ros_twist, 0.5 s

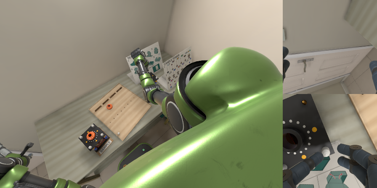R 613 -490 173, 3 11 -99, 29 95 12, 22, tips 0 -19 145, 12 20 146, -12 20 146. L 524 426 301, 80 37 -47, -43 -20 -88, 126, tips 0 75 145, 12 -74 147, -12 -74 147. Base. Head -40 57. Camera 89 -45 901, 41 -34 -84, -64 -77 0

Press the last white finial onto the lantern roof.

right_twist: {linear: {x: -0.105, y: 0.189, z: -0.015}, angular: {x: 0.00, y: -0.02, z: 0.87}}
right_gripper: {position: 0.022}
right_thumb: {thumb_x: 0.000, thumb_y: 0.000, thumb_z: 0.000}
right_index: {index_x: 0.000, index_y: 0.000, index_z: 0.000}
right_middle: {middle_x: 0.000, middle_y: 0.000, middle_z: 0.000}
left_twist: {linear: {x: -0.001, y: 0.001, z: 0.000}, angular: {x: 0.00, y: 0.00, z: 0.00}}
left_gripper: {position: 0.126}
left_thumb: {thumb_x: 0.000, thumb_y: 0.000, thumb_z: 0.000}
left_index: {index_x: 0.000, index_y: 0.000, index_z: 0.000}
left_middle: {middle_x: 0.000, middle_y: 0.000, middle_z: 0.000}
cmd_vel: {linear: {x: 0.000, y: 0.000}, angular: {z: 0.000}}
head: {pan: 0.00, tilt: 0.00}
